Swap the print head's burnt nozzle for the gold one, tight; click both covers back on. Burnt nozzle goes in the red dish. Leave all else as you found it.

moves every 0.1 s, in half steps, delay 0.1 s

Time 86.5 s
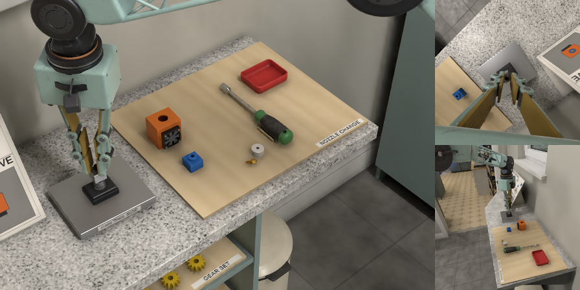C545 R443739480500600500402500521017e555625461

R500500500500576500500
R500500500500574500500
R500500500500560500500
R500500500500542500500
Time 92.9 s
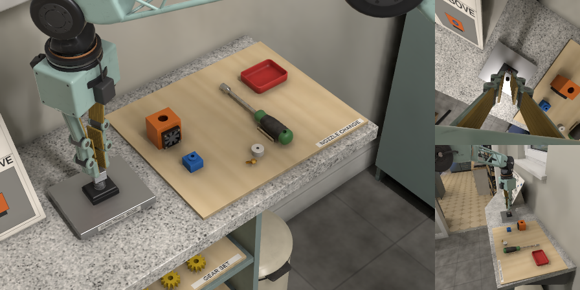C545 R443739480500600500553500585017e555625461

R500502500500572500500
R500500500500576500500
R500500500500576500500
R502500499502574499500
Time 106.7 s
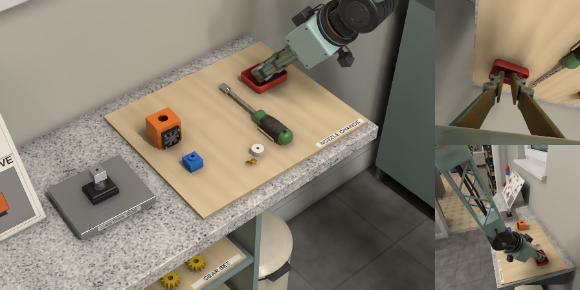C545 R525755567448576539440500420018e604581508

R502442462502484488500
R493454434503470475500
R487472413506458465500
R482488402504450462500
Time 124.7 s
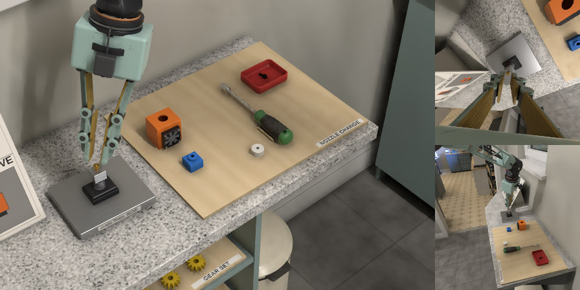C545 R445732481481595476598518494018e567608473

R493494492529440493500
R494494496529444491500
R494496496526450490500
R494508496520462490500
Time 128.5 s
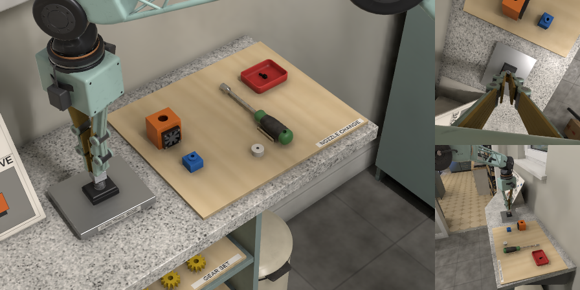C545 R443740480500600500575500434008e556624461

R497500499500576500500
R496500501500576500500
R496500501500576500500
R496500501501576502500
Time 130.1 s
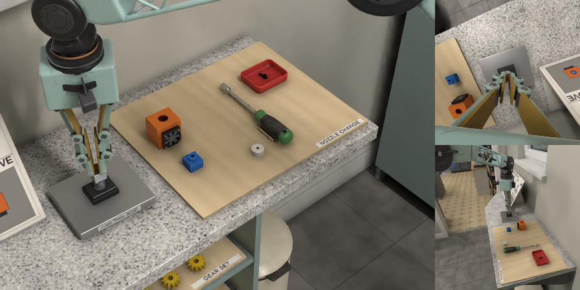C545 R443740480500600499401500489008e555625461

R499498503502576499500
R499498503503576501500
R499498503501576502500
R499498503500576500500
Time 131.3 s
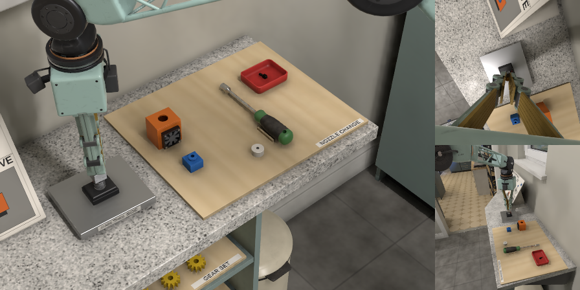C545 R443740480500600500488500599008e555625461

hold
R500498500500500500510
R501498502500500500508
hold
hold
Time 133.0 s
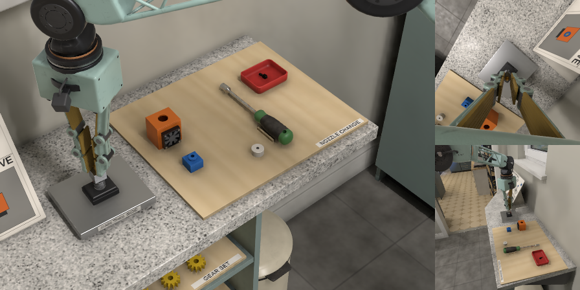C545 R443739480500600500405500530016e555625461

R500500500498424501500
R500500500498424501500
R500500500500424500500
R500500500500426500500
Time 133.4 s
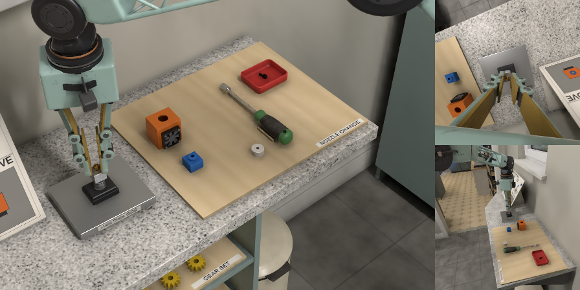C545 R443740480500600500404500473016e555625461

R500500500500426500500
R500500500500426500500
R499500498500424500500
R500500500500424500500
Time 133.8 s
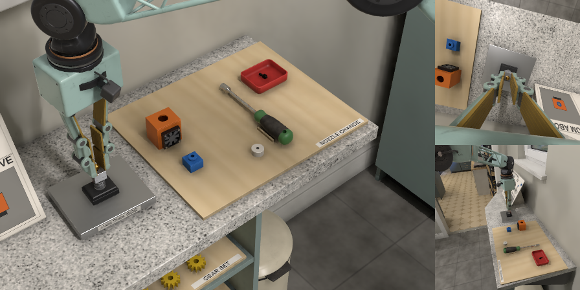C545 R443740480500600500433500425016e555625461

R500500500500424500500
R500500500500424500500
R500500500500426500500
R500500500500426500500
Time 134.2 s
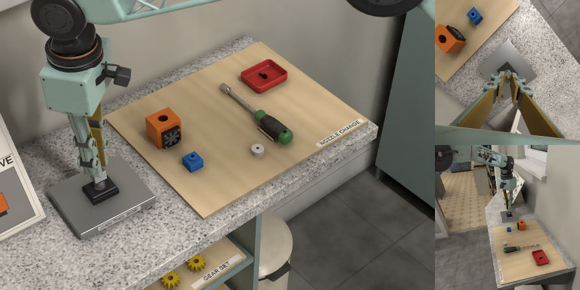C545 R443739480500600500486500401016e555625461

R500500500500424500500
R500500500500424500500
R500500500500426500500
R500500500500426500500
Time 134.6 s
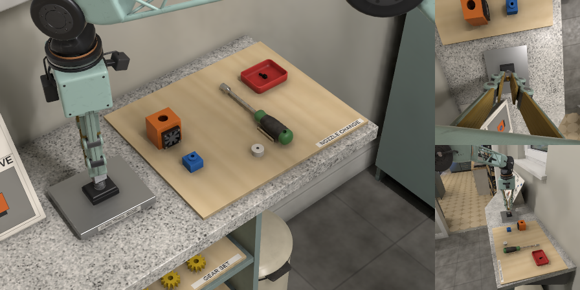C545 R443740480500600500542500409016e555625461

R500500500500424500500
R500500500498424501500
R500500500498424501500
R500500500500426500500
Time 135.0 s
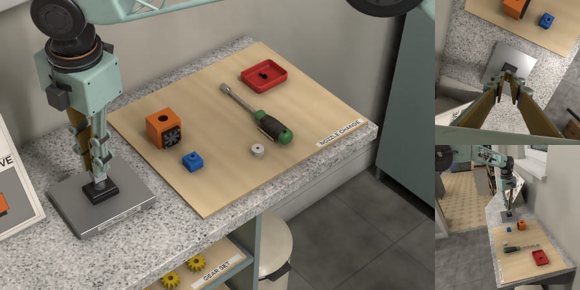C545 R443740480500600500585500447016e555625461

R500500500500426500500
R500500500500424500500
R501500502500424500500
R500500500500426500500
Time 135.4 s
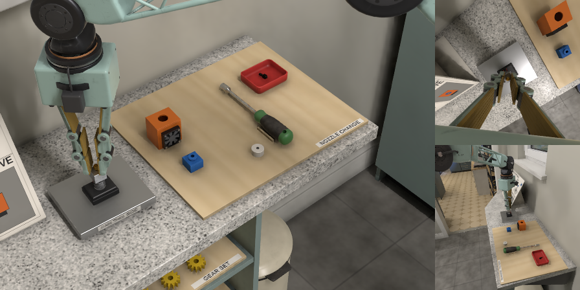C545 R443739480500600500600500501016e555625461

R500500500500428500500
R500500500500440500500
R500500500500458500500
R500500500500478500500
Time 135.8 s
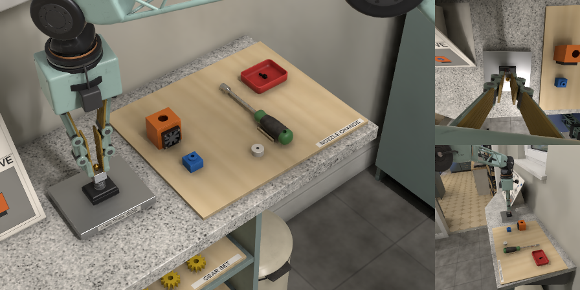C545 R443739480500600500586500552016e555625461

hold
hold
R500500500500502500483
hold
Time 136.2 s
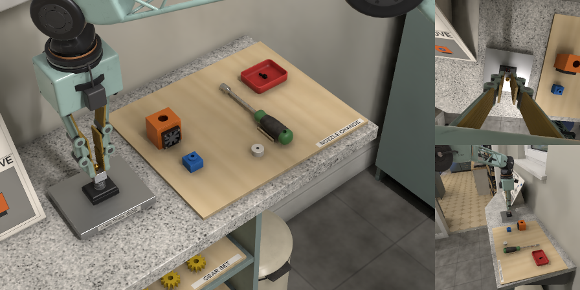C545 R443739480500600500580500560016e555625461

hold
hold
R500500500500504500500
R500500500500520500500
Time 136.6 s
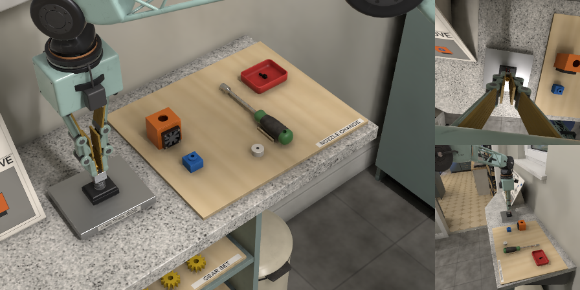C545 R443740480500600500580499559008e555625461

R500500500500540500500
R499500498500560500500
R499500498500570500500
R499500498500574500500
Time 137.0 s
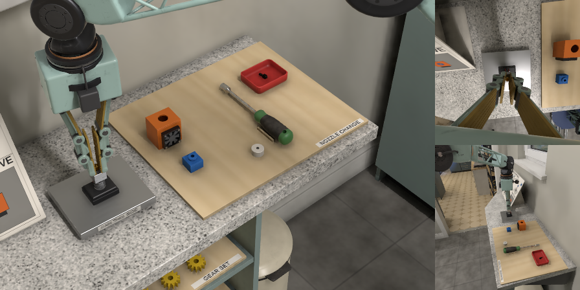C545 R443740480500600500594500535008e555625461

R499500498500576500500
R499500498500576500500
R497500499500576500500
R497500499500576500500
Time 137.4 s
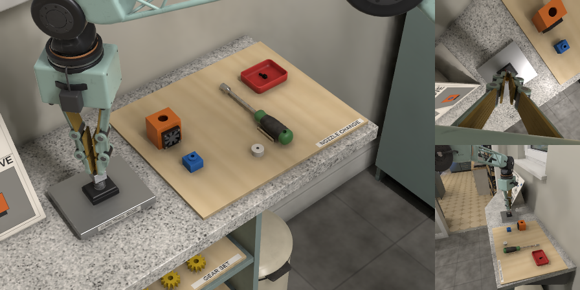C545 R443740480500600500598500478008e555625461

R497500499501576502500
R497500499501576502500
R497500499500576500500
R496500500500574500500
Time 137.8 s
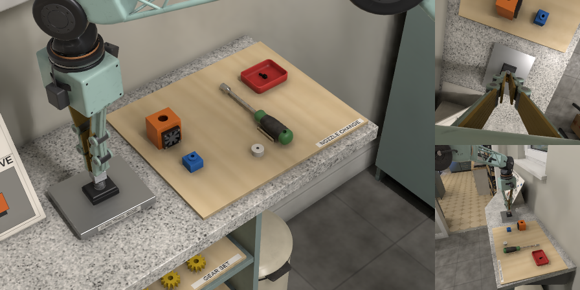C545 R443740480500600500570500428008e556624461

R496500500500574500500
R496500500501576502500
R496500500501576502500
R496500500501576502500
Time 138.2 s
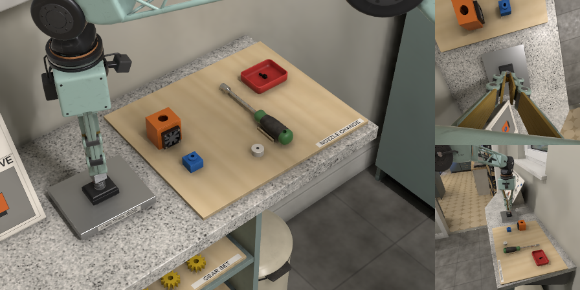C545 R444740480501600500519500402008e555625461

R496500501500576500500
R496500501500576500500
R496500501501576502500
R496500501503574501500
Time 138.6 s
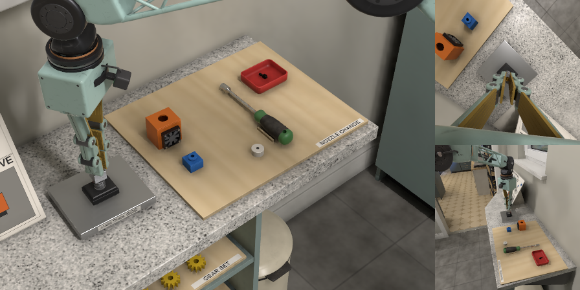C545 R443740480501600499462500407008e555625461

R496500501503574501500
R496500501500576500500
R497500503501576502500
R497500503501576502500
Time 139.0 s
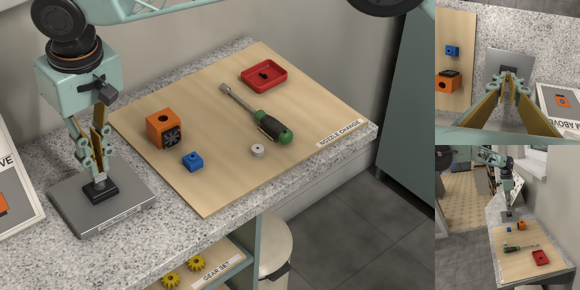C545 R443740479501600500418500443008e555625461

R497498503501576502500
R497498503500576500500
R497498503500576500500
R499498503502574499500
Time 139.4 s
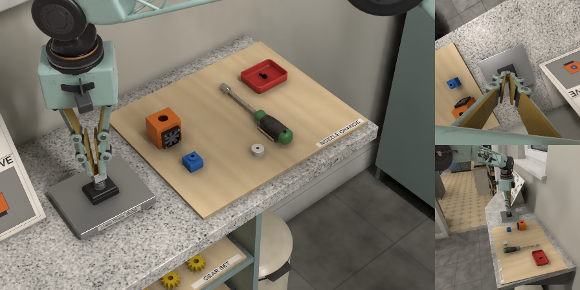C545 R443740479500600500400500497008e555625461

R499498503503576501500
R499498503502576499500
R500498504500576500500
R500498504500576500500
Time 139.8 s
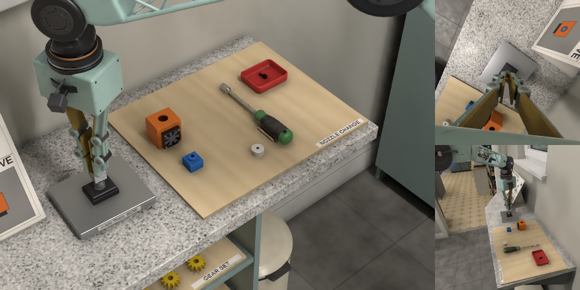C545 R443740479500600500414500552008e555625460

R500498504501574502500
R501498502502574499500
R501498502502574499500
R501498502500560500500
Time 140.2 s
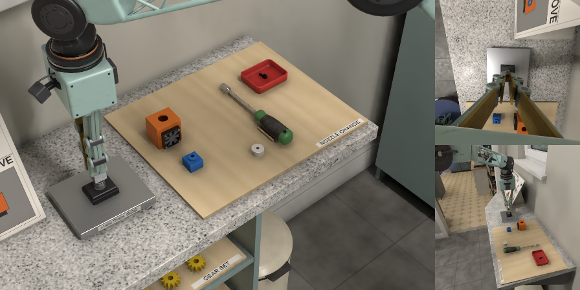C545 R443740480500600500456500590008e555625461

R501498502500542500500
R501498502500522500500
hold
hold
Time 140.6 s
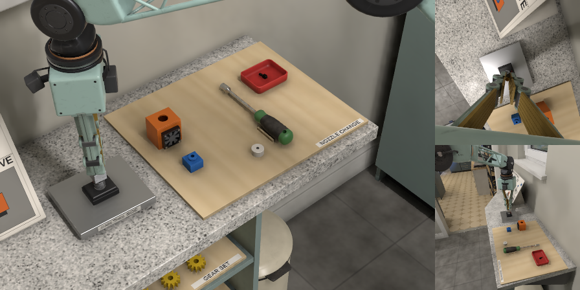C545 R443740480500600500489500599008e555625461

R501498502500500500510
R501498502500500500508
hold
hold
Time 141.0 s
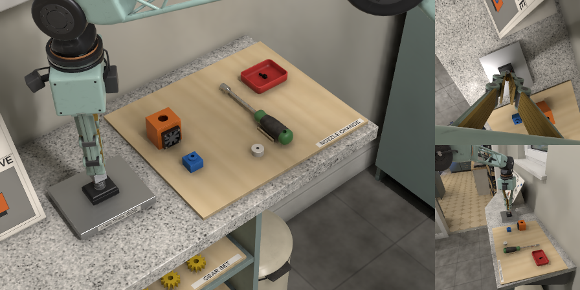C545 R443740480500600500489500599013e556625461

R499500498500496500500
R500502500500478500500
R500500500500458500500
R500500500500440500500
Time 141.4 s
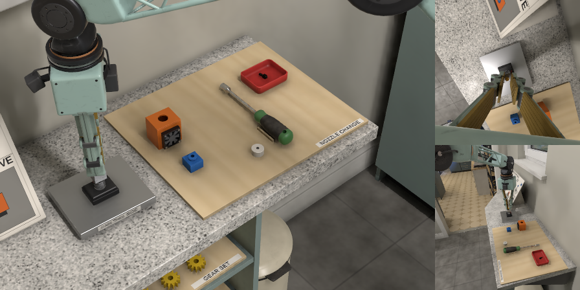C545 R443740480500600500482500598017e556625461

R500500500500430500500
R500500500500426500500
R500500500500424500500
R500500500500424500500
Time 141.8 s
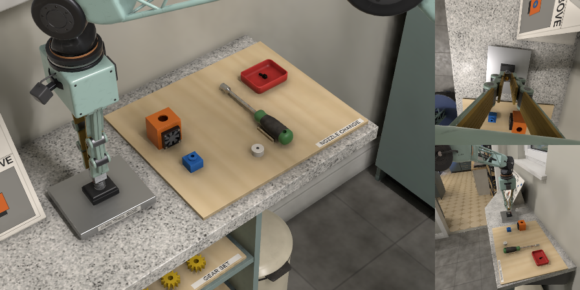C545 R443740480500600500437500578017e555625461

R500500500500424500500
R500500500500426500500
R500500500500426500500
R502500499500424500500
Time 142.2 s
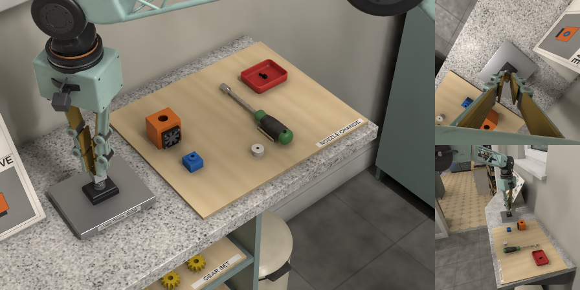C545 R443739480500600500405500531017e555625461

R502500499500424500500
R500500500500424500500
R498500501500426500500
R500500500500426500500
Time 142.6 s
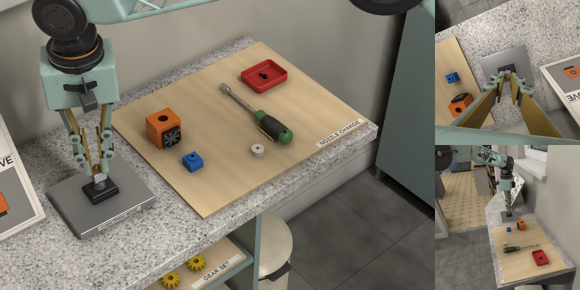C545 R443740480500600500404500474017e556624461

R500500500500424500500
R500500500500424500500
R500500500500426500500
R500500500500424500500
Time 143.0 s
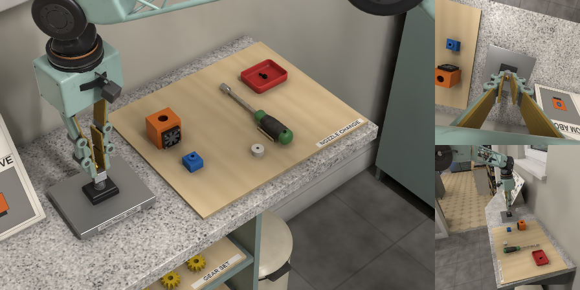C545 R443740480500600500433500425017e556624461

R500500500500424500500
R500500500500426500500
R500500500500426500500
R500500500500424500500
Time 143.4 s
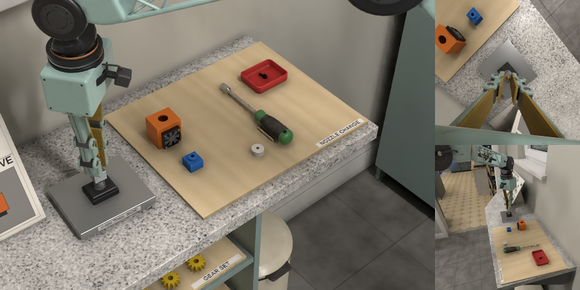C545 R443740480500600500485500401017e556624461

R500500500500424500500
R500500500500424500500
R500500500500424500500
R500500500500426500500
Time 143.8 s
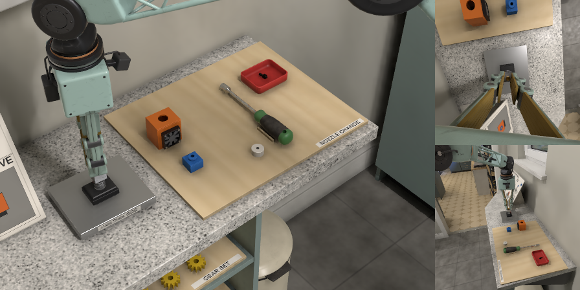C545 R443739480500600500542500409017e556624461

R500500500500426500500
R500500500500426500500
R500500500500424500500
R500500500500424500500
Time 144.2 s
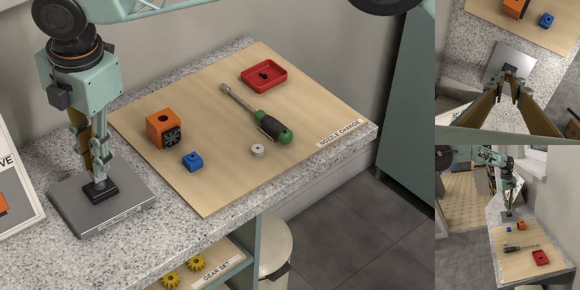C545 R443740480500600500584500446017e556625461

R500500500500426500500
R499500498500426500500
R500500500500424500500
R500500500500424500500
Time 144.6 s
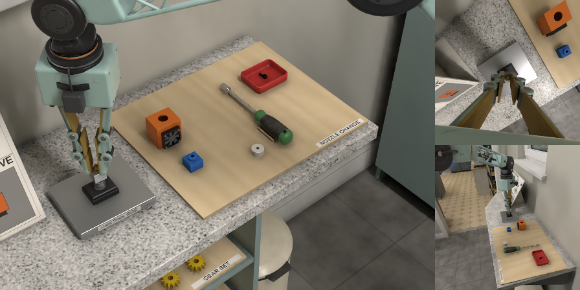C545 R443740480500600500600500500017e555625461

R500500500500428500500
R500500500500440500500
R500500500500458500500
R500500500500478500500
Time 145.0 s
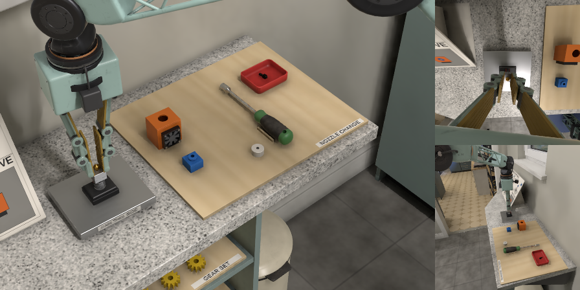C545 R443739480500600500586500551017e555625461

hold
hold
R500500500500502500483
hold
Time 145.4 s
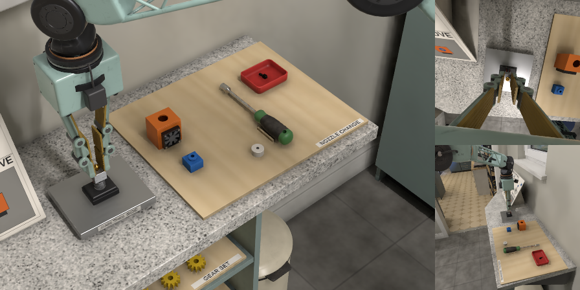C545 R443739480500600500580500560017e555625461

hold
hold
hold
hold
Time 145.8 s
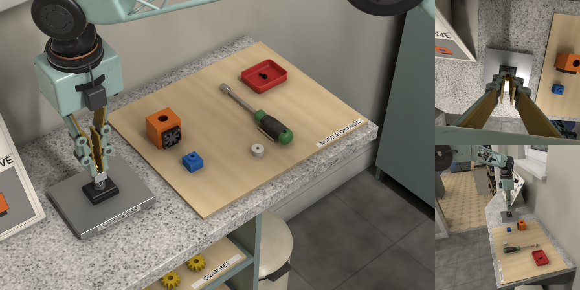C545 R443740480500600500581500559009e555625461

R500500500500502500500
R500500500500520500500
R500500500500542500500
R500500500500560500500
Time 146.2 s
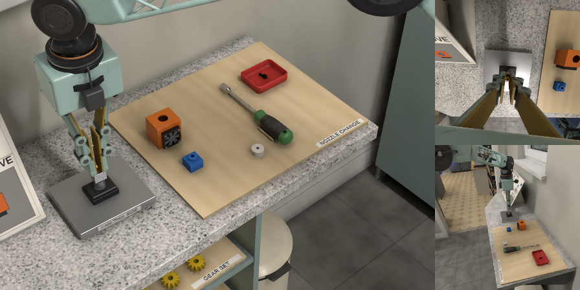C545 R443740480500600500587500550008e555625461

R500500500500570500500
R499500498500574500500
R499500498500576500500
R497500499500574500500
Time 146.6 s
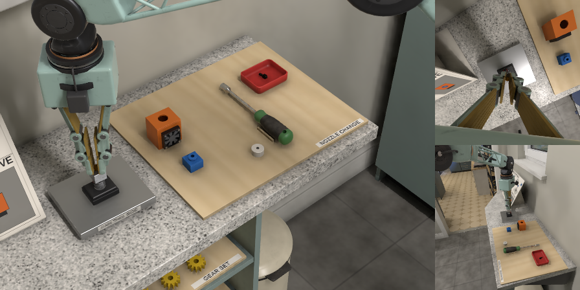C545 R443740480500600500600500499008e555625461

R497500499500574500500
R497500499500576500500
R497500499500576500500
R497500499500574500500
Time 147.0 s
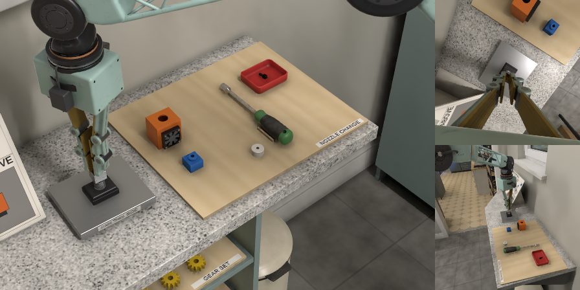C545 R443740480501600500583500445008e555625461

R497500499501574502500
R497500499501576502500
R496500500500576500500
R496500500500574500500
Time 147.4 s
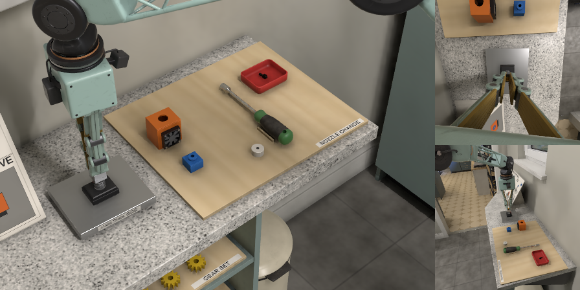C545 R443740480500600500539500408008e556624461

R496500500501574502500
R496500501501576502500
R496500501501576502500
R496500501501576502500
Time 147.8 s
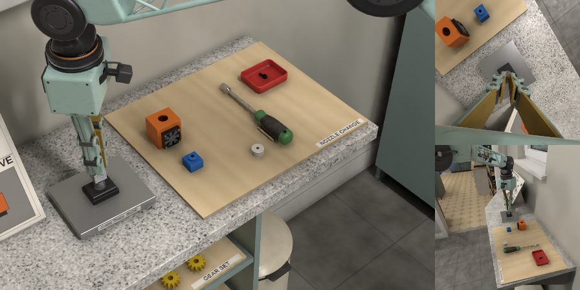C545 R443740480501600500483500401008e555625461

R496500501501574502500
R496500501500574500500
R496500501500576500500
R496500501501576502500
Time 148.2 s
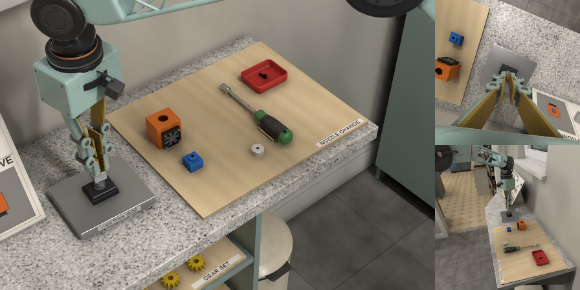C545 R443740480501600500432500426008e555625461

R497500503501576502500
R497500503501576502500
R497500503500574500500
R497500503502574499500
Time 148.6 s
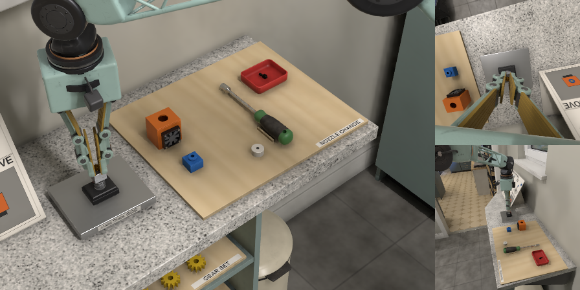C545 R443740480500600500403500475008e555625461

R497500503502576499500
R499500503503576501500
R499500503501574502500
R499498503501574502500
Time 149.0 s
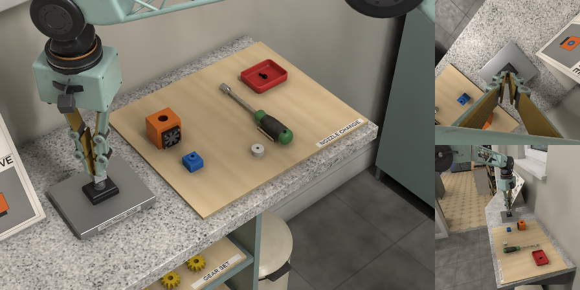C545 R443740480500600500405500532008e555625461

R499498503500576500500
R499498503502576499500
R499498503502576499500
R501498502500574500500
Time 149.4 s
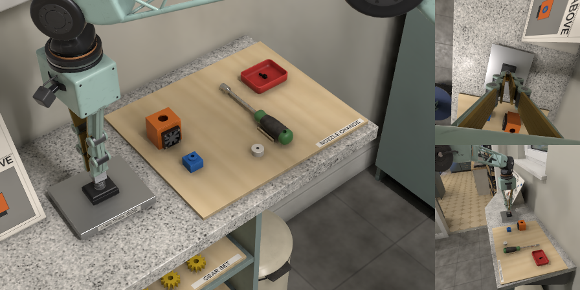C545 R443740480501600500438500579008e555625461

R501498502501572502500
R501498502500560500500
R501498502502542499500
R501498502502522499500
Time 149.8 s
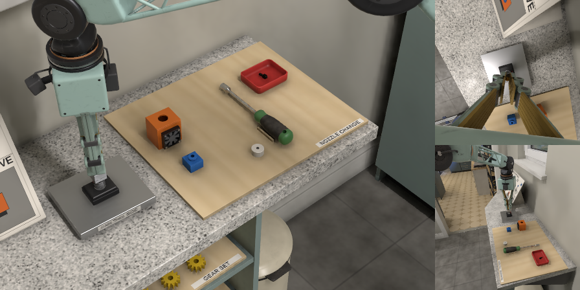C545 R443740480500600499483501599008e556624461

hold
hold
R501498502500500500510
R501498502500500500508
hold
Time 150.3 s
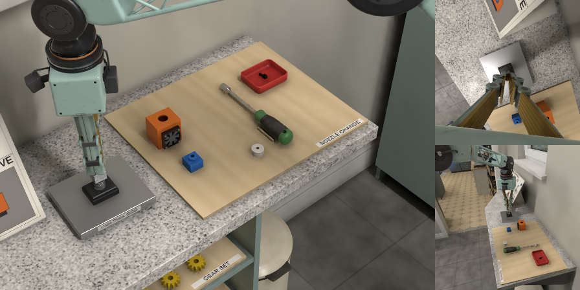C545 R443740480500600500489500599008e556624461

hold
R500500500500494500500
R499502498500478500500
R499500498500458500500
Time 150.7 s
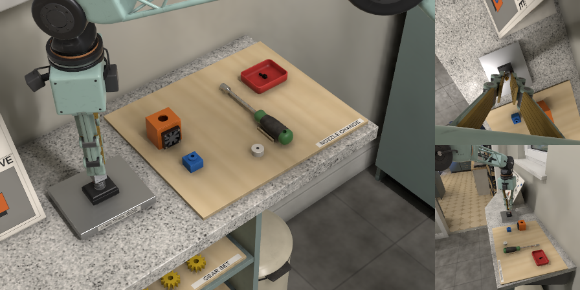C545 R443739480500600500488500599017e556624461

R500500500500440500500
R500500500500430500500
R500500500500426500500
R500500500500424500500
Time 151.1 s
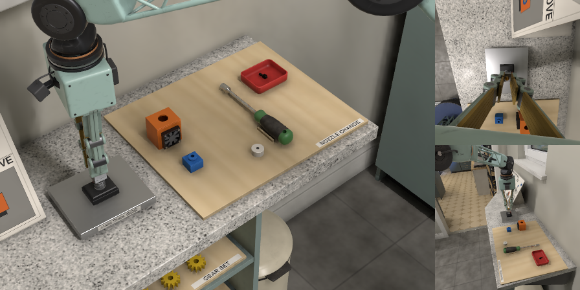C545 R443740480500600500449500586017e556624461

R500500500500424500500
R500500500500424500500
R500500500500424500500
R500500500500426500500
